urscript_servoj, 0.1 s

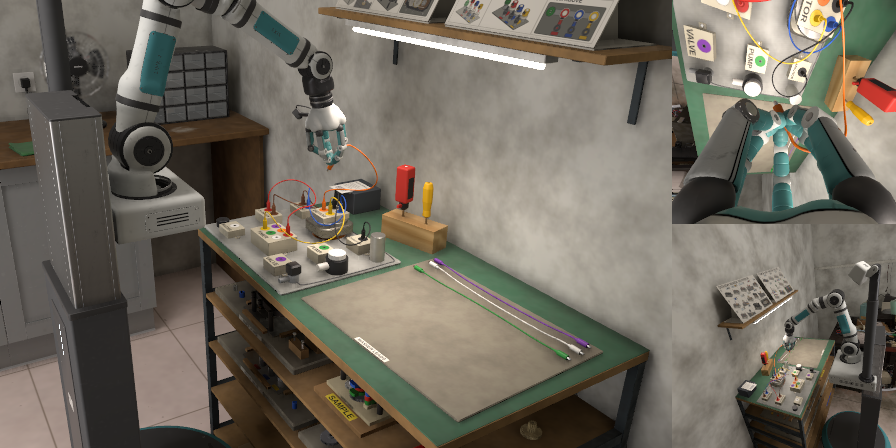R joints 0 9 116 -4 44 40, 560 -10 295, 20 -5 -98, 78 -60 19, 2, tips 0 -8 139, 7 -3 145, 7 5 143, -9 5 143, -9 -5 146. Torso joints 750. Base. Camera -353 -1459 817, 50 78 -38, 85 -53 2
servoj([-0.0029, 0.1583, 2.0159, -0.0686, 0.7684, 0.6968])
rq_move(251)
set_thumb([0.000, -0.008, 0.139])
set_index([0.007, -0.003, 0.145])
set_middle([0.007, 0.005, 0.143])
set_ring([-0.009, 0.005, 0.143])
set_little([-0.009, -0.005, 0.146])
set_torso([0.750])
set_base([0.000, 0.000, 0.0000])

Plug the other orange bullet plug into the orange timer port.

servoj([-0.1707, 0.1204, 2.1002, -0.2402, 0.7507, 1.1348])
rq_move(206)
set_thumb([0.000, 0.010, 0.124])
set_index([-0.033, 0.011, 0.100])
set_middle([-0.018, -0.025, 0.104])
set_ring([0.017, -0.023, 0.106])
set_little([0.032, 0.012, 0.101])
set_base([0.000, 0.000, -0.0003])
